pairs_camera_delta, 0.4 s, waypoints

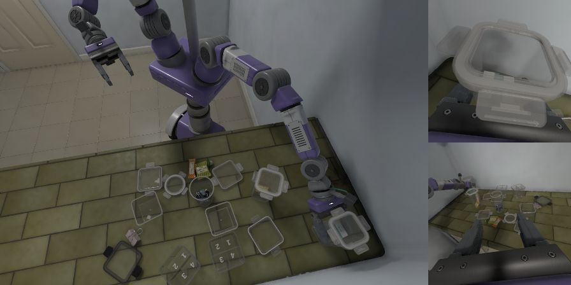R -313 -221 650, 55 83 -6, -82 52 -26, 65. L 387 288 627, 32 95 4, -93 32 -15, 78. Camera 802, -2 -47 -88

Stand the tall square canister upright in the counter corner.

R: position x=+0 y=-1 z=+0 | L: position x=+2 y=+19 z=+25 rotation rx=-0.5 ry=+0.3 rz=+1.0 grip=-6
